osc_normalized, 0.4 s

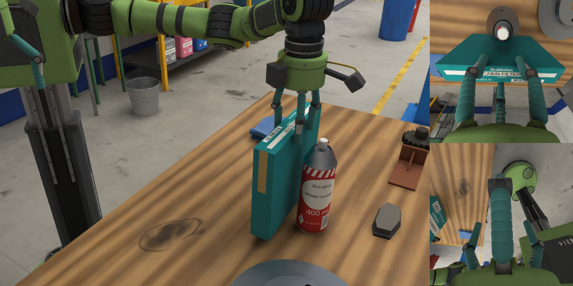R 407 68 321, 0 0 -100, 0 -100 0, 102. L 448 559 214, 0 0 -100, 97 -26 0, 57. Camera 1039 291 566, -84 16 -52, 20 98 -2

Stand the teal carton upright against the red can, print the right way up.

[0.000, 0.000, 0.000, 0.000, 0.000, 0.000, -1.00, 0.036, 0.035, -0.089, 0.000, 0.000, 0.000, 0.08]
